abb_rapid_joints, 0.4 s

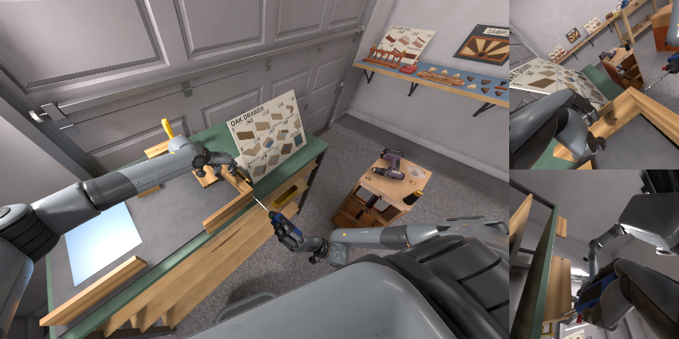R joints 1 67 -65 88 -147 -83 126, 325 -202 41, 93 36 8, -34 75 58, 36, tips 17 20 123, 26 71 125, 6 75 125, -14 68 121. L joints 65 37 -74 91 83 -41 -9, 576 -67 99, -2 -7 -100, -31 95 -6, 30, tips 17 -23 123, 26 -71 125, 6 -69 124, -15 -70 121. Torso joints 722. Base. Camera 120 -25 635, 63 -22 -75, -33 -94 0
T_ROB_R: MoveAbsJ [0.9,67.0,-65.4,87.6,-147.3,-83.2,125.9], vmax, fine, tool0;
T_ROB_R: g_MoveTo 36.4;
T_ROB_R: Set_thumb [17.2,20.1,123.3];
T_ROB_R: Set_index [25.7,70.9,124.7];
T_ROB_R: Set_middle [5.6,75.0,124.6];
T_ROB_R: Set_ring [-14.4,67.9,121.4];
T_ROB_L: MoveAbsJ [65.4,37.0,-73.7,90.6,82.8,-41.4,-9.5], vmax, fine, tool0;
T_ROB_L: g_MoveTo 30.1;
T_ROB_L: Set_thumb [17.3,-23.2,123.5];
T_ROB_L: Set_index [25.7,-70.5,125.1];
T_ROB_L: Set_middle [5.6,-69.1,124.4];
T_ROB_L: Set_ring [-14.7,-70.4,121.0];
Set_torso [721.8];
Set_base [0.0,0.0,0.0];

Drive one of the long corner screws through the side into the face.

T_ROB_R: MoveAbsJ [1.5,67.0,-65.3,87.6,-147.1,-82.6,126.4], vmax, fine, tool0;
T_ROB_R: g_MoveTo 21.7;
T_ROB_R: Set_thumb [23.1,64.1,105.3];
T_ROB_R: Set_index [23.7,42.7,114.6];
T_ROB_R: Set_middle [4.6,57.0,118.4];
T_ROB_R: Set_ring [-16.4,67.6,121.4];
T_ROB_L: MoveAbsJ [65.3,35.6,-74.6,88.5,83.5,-42.3,-10.4], vmax, fine, tool0;
T_ROB_L: g_MoveTo 33.5;
T_ROB_L: Set_thumb [17.3,-23.4,123.5];
T_ROB_L: Set_index [25.7,-69.5,125.1];
T_ROB_L: Set_middle [5.6,-78.2,127.4];
T_ROB_L: Set_ring [-15.0,-70.5,120.9];
Set_base [0.1,0.0,0.0];
